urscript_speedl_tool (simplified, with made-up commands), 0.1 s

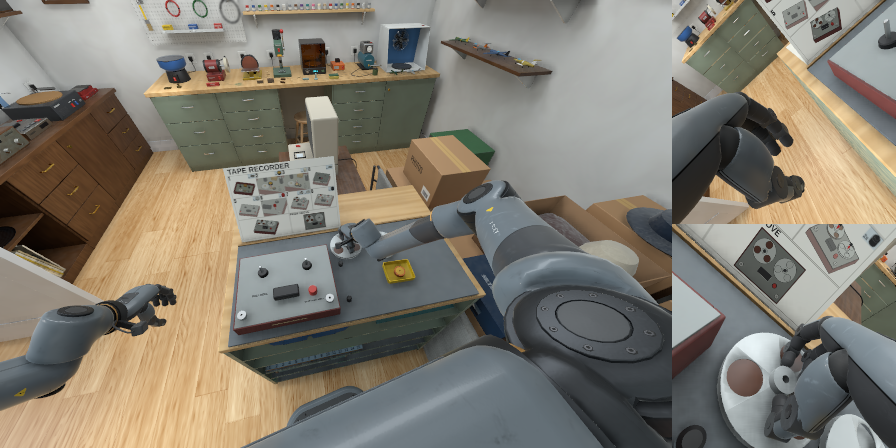R 45 733 536, 0 100 0, -29 0 96, 18, tips 18 22 107, 26 69 108, 6 43 75, -13 40 66. L -458 603 221, 0 100 0, 14 0 -99, 35, tips 17 -21 124, 26 -73 125, 6 -72 124, -15 -72 121. Base. Head -19 49. Camera 754, 0 75 66, 100 0 0

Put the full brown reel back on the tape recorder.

right: speedl(in_tool([0.000, 0.000, 0.000, 0.00, 0.00, 0.00]), a=5)
right: rq_move(217)
right: set_thumb([0.001, 0.018, 0.001])
right: set_index([-0.001, -0.012, 0.000])
right: set_middle([0.000, 0.000, 0.000])
right: set_ring([0.000, 0.000, 0.000])
left: speedl(in_tool([0.000, 0.000, 0.000, 0.00, 0.00, 0.00]), a=5)
left: rq_move(161)
left: set_thumb([0.000, 0.000, 0.000])
left: set_index([0.000, 0.000, 0.000])
left: set_middle([0.000, 0.000, 0.000])
left: set_ring([0.000, 0.000, 0.000])
set_base([0.000, 0.000, 0.00])
set_head([0.00, 0.00])
